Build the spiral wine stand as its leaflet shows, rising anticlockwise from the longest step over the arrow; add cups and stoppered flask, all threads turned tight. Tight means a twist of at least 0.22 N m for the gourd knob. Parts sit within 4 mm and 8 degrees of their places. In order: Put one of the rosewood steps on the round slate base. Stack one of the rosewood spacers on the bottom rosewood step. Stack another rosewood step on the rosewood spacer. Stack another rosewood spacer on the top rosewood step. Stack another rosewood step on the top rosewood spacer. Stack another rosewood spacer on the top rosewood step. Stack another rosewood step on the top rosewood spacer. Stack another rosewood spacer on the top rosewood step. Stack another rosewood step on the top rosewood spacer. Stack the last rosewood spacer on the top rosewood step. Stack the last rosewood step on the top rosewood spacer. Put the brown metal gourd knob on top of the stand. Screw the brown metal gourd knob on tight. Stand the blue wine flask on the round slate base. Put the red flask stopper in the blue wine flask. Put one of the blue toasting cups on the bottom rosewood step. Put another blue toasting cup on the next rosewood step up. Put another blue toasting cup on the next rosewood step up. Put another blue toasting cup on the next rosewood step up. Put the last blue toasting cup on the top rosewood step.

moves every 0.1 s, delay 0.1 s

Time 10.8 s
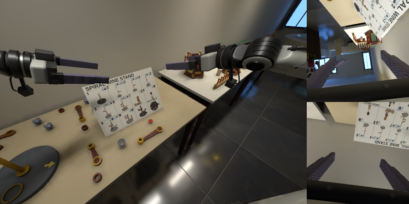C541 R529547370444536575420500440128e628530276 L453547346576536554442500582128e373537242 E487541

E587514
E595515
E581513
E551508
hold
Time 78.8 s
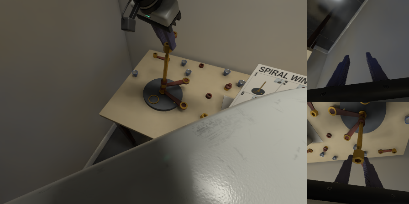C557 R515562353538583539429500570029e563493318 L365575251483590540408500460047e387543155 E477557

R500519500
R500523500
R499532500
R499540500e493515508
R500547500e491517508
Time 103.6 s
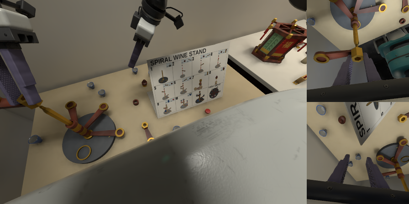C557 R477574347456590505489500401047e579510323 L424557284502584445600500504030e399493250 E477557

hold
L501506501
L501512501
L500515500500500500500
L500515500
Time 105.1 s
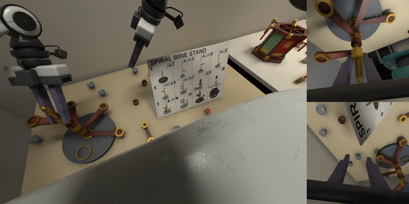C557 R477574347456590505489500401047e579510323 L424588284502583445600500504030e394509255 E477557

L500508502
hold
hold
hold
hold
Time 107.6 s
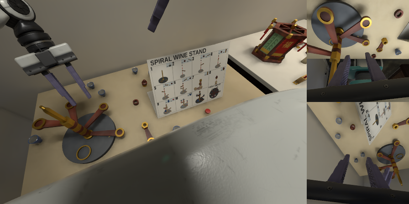C557 R498544356457590505489500401047e590504316 L436584304536584459575500567043e397513260 E477557

L512496510500482500500e491504493
L512496511500482500500e490506492
L511497510500482499500e490504491
L511497510500482499500e490505492
L511497511500481500500e490503491
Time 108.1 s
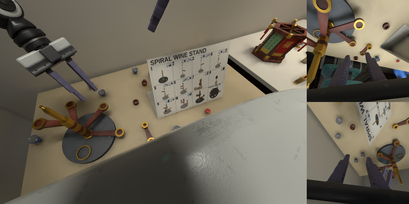C557 R498544356457590505489500401047e590504316 L443581310548584474547500588043e392515255 E477557

L512497512501482500500e492498490
L513496512501482500500e495495493
L513497513500482500500e496495493
L514498514500482500500e498494495
L515498515500482500500e499494496
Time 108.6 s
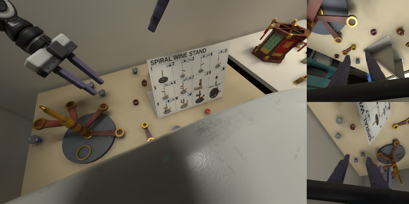C557 R498544356457590505489500401047e590504316 L450580317554584493514500599043e390513252 E477557

L516497516500482500500e501493498
L517498517500482499500e503492500
L519498518500482499500e505490501
L520499519500482500500e506494504
L520499521501481500500e507497506
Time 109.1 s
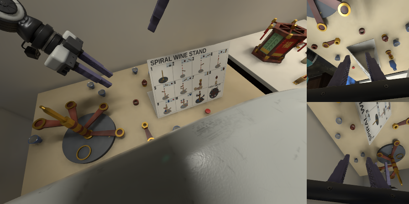C557 R498544356457590505489500401047e590504316 L460579327554584511479500598043e392509253 E477557

L522499522501481500500
L523499523500482500500
L524499523500483500500
L520499520500485500500
L515500515501488500500
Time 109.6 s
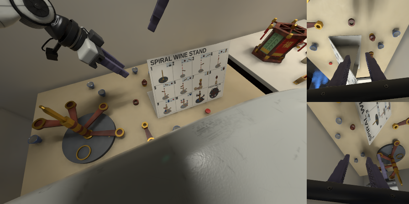C557 R498544356457590505489500401047e590504316 L472578339547584528448500586043e401503259 E477557

L508500508e511490504
L503500502500498500500e505495501
Le501499500
hold
B498500500
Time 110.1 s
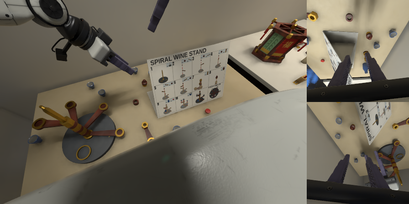C557 R498544356457590505489500401047e590504316 L474578341545584531443500582043e404501260 E477557

B490500500
B476500500
B463500500
B458500500
B463500500
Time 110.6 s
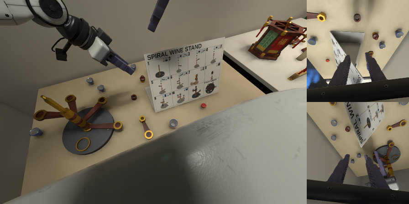C557 R498544356457590505489500401047e589504316 L474578341545584531443500582043e404501260 E477557

B477500500
B493500504
B502500517
B503500534
R498500500 L498500499 B501500545
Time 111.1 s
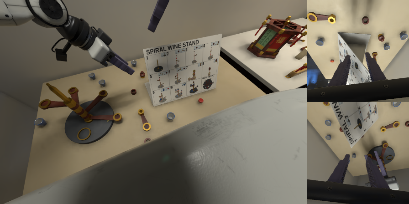C557 R498544356457590505489500401047e592504314 L474579341545584531443500582043e405501261 E477557

R498499498 B500500544
B499500531
B499500513
R503500501 L502500501
hold
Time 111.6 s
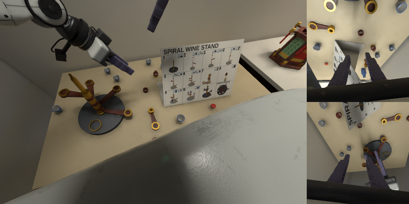C557 R498544356457590505489500401047e589504316 L474578341545584531443500582043e404501260 E477557

hold
hold
L503510505500495500500
L508521511500489500500
L511529514500485500500
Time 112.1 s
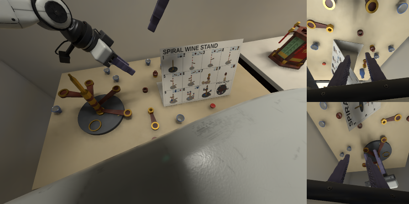C557 R498544356457590505489500401047e590504316 L476585345541584536434500575043e407501262 E477557

L511533516500482500500
L511535517500481500500e537498518
L511533516501483500500e535503517
L507520509501490500500e516509511
L502506503500496500500e493515504
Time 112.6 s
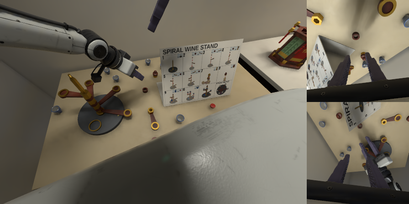C557 R498544356457590505489500401047e589504316 L481600351531584545417500556043e422503270 E477557

Le482520501
L499500500e480523500
Le480527500
Le481530500
Le483531499
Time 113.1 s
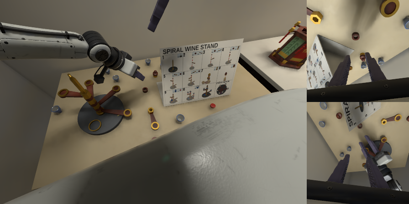C557 R498544356457590505489500401047e590504316 L481599351530584545417500555043e412516271 E477557

Le486533499
Le488535498
Le491537498
Re500500500 Le494537497
Le498537497
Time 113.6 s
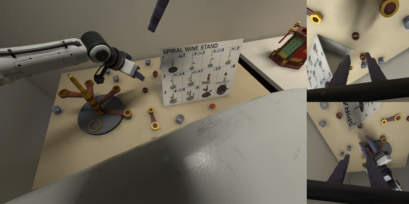C557 R498544356457590505489500401047e590504316 L481600351530584545417500555043e406536270 E477557

L500501501501500500504e501536497
L504513506501494500500e510529502
L509529512500486500500
L512537516500482500500
L512540516500482500500
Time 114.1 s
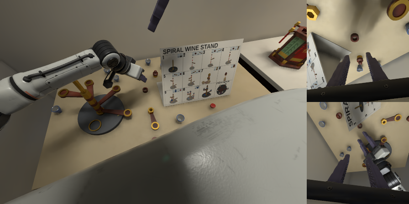C557 R498544356457590505489500401047e590504316 L485612357520584550407500537047e414550272 E477557

L509537512501486500500
L506532507501491500500
L503520503501495500500
L501507501
L501500500500500500500
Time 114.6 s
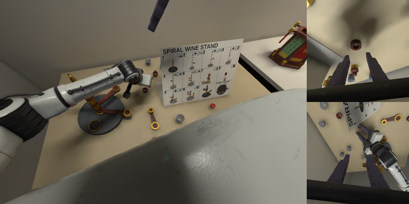C557 R498544356457590505489500401047e590504316 L487624360514584553403500525047e423558273 E477557

hold
L500500500
L500506501
L500514501
L501518500
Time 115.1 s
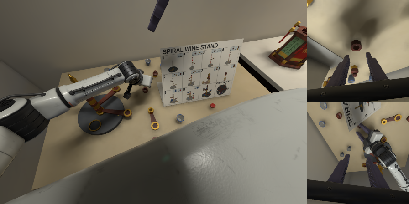C557 R498544356457590505489500401047e590504316 L487626360514584553403500525047e424559273 E477557

L500518500e504505499
L500515500
L500512500
L501507499
hold
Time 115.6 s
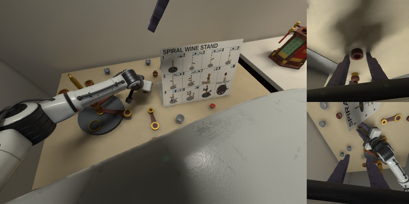C557 R498544356457590505489500401047e590504316 L487634360514584553403500525047e426562272 E477557

L500500500
L499500500500500500460
L500500500500500500460
L500501500500500500460
hold
L500500500500500500467
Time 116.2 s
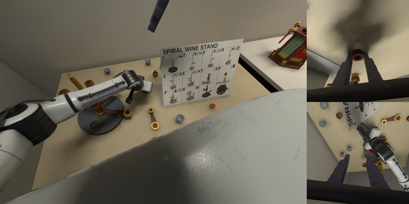C557 R498544356457590505489500401047e590504316 L487634360514584553403500525032e425562272 E477557

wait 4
L500500501
hold
L500501501
hold
hold
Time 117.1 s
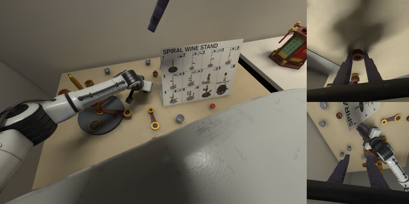C557 R498544356457590505489500401047e590504316 L487634361514584553403500525032e426562273 E477557

L497487498
R500502499 L494472495
R499514493500498499500 L487462491
R499528486500495498500 L479459486e469478495
R498539481500494498500 L475458483
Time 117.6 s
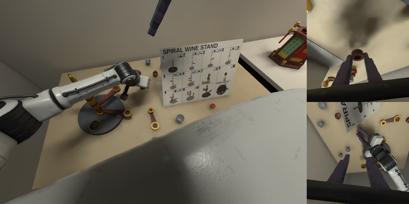C557 R498553352458591503494500400047e591506316 L480617355514583554403500525032e416555271 E477557

R497545477500493498500 L473459481
R497548475500493497500e504513502 L472460480
R498548476499493497496e502510502 L472460480
R498547476499492497500 L471460480
R498547476500492497500 L471461480
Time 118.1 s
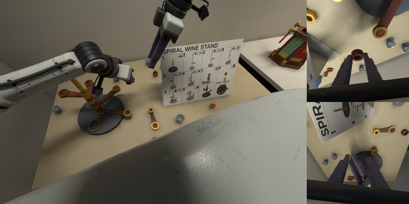C557 R496577340463593497506500400047e593513318 L466596345514583553403500525032e398544263 E477557

R497548476500493497500 L471461480e475478480
R497547476500493497500 L471461480e477477479
R498547476501493498500 L470461480e479479478
R498548477501493498500 L470461479
R498548478500493498500 L470461479
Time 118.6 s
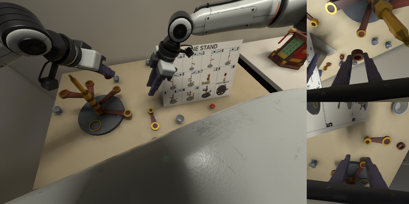C557 R495607325469595493522500402043e589522322 L448573333514583554403500525032e384534250 E477557

R498546480500494498500 L470461480
R499540486501496498500e485513507 L470463480
R499531492501497499500e488509505 L472467480
R500517496 L475477482
R500505499 L480487486
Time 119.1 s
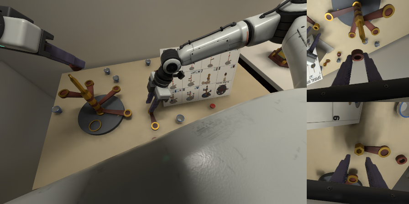C557 R495623319471596492528500404043e583528325 L433556322514583553403500525032e377527236 E477557

L486500490
L490510493
L495510497
hold
hold
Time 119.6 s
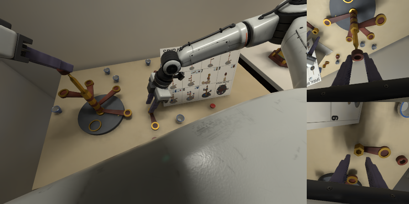C557 R494623319471596492527500404043e583528325 L430559319514584553403500525032e374529230 E477557

hold
R500507500 L499508500
R501515500 L500517499e498504495
R501519500 L500521500
R500517501 L500521500
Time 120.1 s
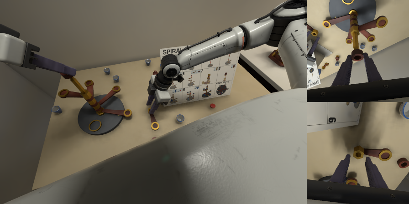C557 R495628320472596492528500404043e581531325 L430565319514584553403500525032e374531229 E477557

R500514500 L500525500
R500511500500500500460 L500529500
R500507500500500500460 L500533500
R500502500500500500460 L500534500
R500500500500500500470 L500527499
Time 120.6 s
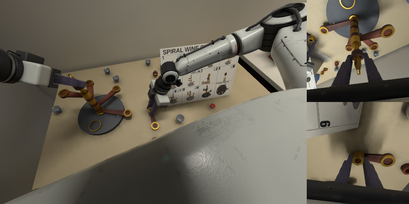C557 R495633320472596492528500404029e580533326 L430583319514584553403500525032e373538227 E477557

L500518500500500500515
L500509500
hold
hold
hold
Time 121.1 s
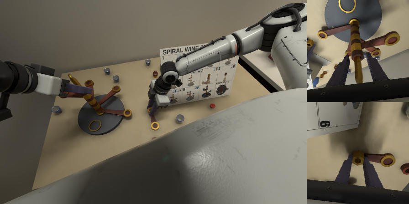C557 R495633320472596492528500404029e580533326 L430586319514584553403500525047e373540226 E477557

hold
L500499500
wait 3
R497487500500501500500 L497497492
R493472500500503500500 L493494484500499500500
R484461500500507500500e493479501 L488493482500498500500
R476458500500510500500 L483494484499497500500e494493478
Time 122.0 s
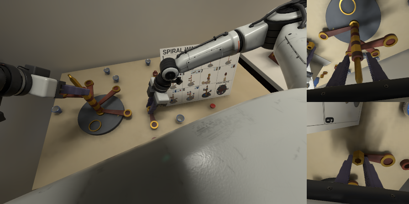C557 R492625320471596493524500403029e580528326 L428584315513584553403500524047e371539220 E477557

R470457499500511500500 L477495486499496500500
R468458499500512500500 L471495487499494500500
R467459499500513500500 L463494487498492500500
R466460500500513500500e471477500 L456494487498490501500
R466460500500513500500e470476498 L452494487498489501500
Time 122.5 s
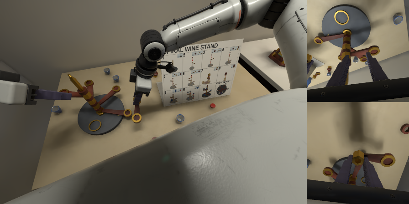C557 R476602319471596500501500400029e566516327 L412581307507585553401500513047e369536206 E477557

R466460500500514500500e470478496 L451495488497488500500
R466461500500514501500e469477493 L450495489497488500500
R466461500500513501500e469477491 L450495490498488500500
R467460500500513500500e468479489 L450495490498488500500
R466460499500513500500e467480487 L450496490497488500500
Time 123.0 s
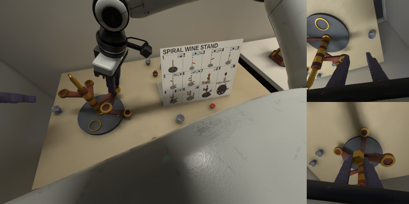C557 R455577319472596508472500404029e548503322 L381578300495587549401501488047e370534195 E477557

R466461499500514501500e467481485 L451496491497488500500
R466462500500514501500e466482482 L451495491498488501500
R466463500501513501500 L451495490498488501500
R467467500501512500500 L453495490498489500500
R471477499500510500500 L461496492498491500500
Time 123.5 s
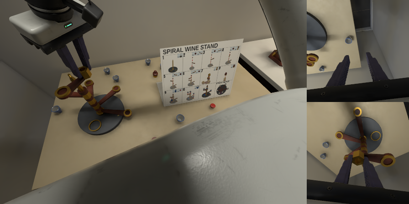C557 R438559318475596514451500413029e528495312 L357575295486589543405500469047e370533193 E477557

R477488500500508501500 L470497494498493500500
R484501501501505501500 L484498497499496500500
R490509501501503501500
R495508500 L500500500
hold
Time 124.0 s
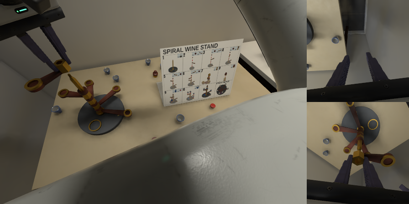C557 R428557318476596517441500419029e519496308 L346574292483590540408500461047e370533194 E477557

hold
hold
R501506500
R501514500
R500517500e500504502
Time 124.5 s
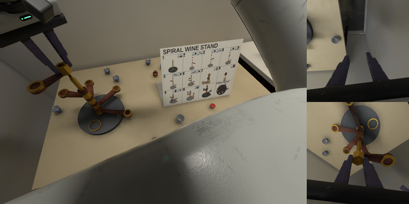C557 R428561318476595518441500419029e520497309 L346574292483590540408500461047e370533194 E477557

R500517499e499504502
R500518499e499506503
R500522500e499508505
R500527500e499510505
R500531500e498512505
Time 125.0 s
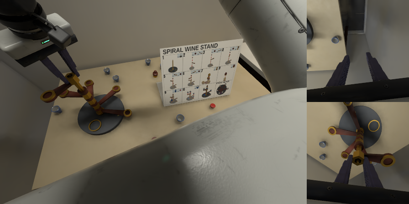C557 R428572318476595518441500419029e519501311 L346574292483590540408500461047e370533194 E477557

R500526500e498510504
R500517500500500500513e498507503
R500508500e499503501
hold
hold
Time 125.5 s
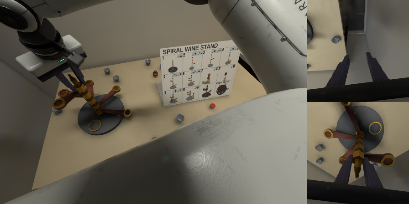C557 R428580318476595518441500419042e518504312 L346574292483590540408500461047e370533194 E477557

R500500500
hold
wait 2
R513495492 L509500489500505500500
R527489484 L520500478500511500500
R540487484 L530501473499515500500
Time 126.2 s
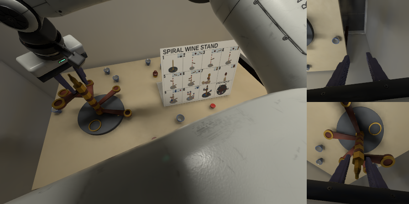C557 R434578314476595518441500419042e524500313 L351574288486590541405500468047e371533188 E477557

R548489490e542482509 L535504474498517500500
R552492500e548485509 L538506480498518499500
R554495508499500499500e551491509 L541508484499519499500
R553497513e552497508 L543510488499519499500
R552499517e553502506 L544511492498519500500
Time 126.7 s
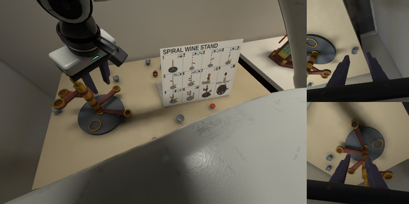C557 R459574315475595518441500419042e551494318 L370578278499591542400499499047e375532176 E477557

R551500520e553506503 L545512496498518500500
R551501522e553509500 L546513498498518499500
R551501523e552511497 L547514499498519499500
R550501522e551513493 L548514501499519500500
R549502522e549515490 L548514502499518500500
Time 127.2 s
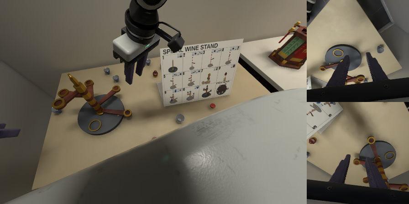C557 R490574327475595517442500419042e581499318 L398585276514592536407499537047e373533179 E477557

R547501521e545516487 L547514502499518500500
R541501518e537515487 L547515502499518500500
R531501514e527511489 L547515501499518500500
R517500508e513507495 L547514501499519500500
Re503502499 L546514502499519501500e496506539
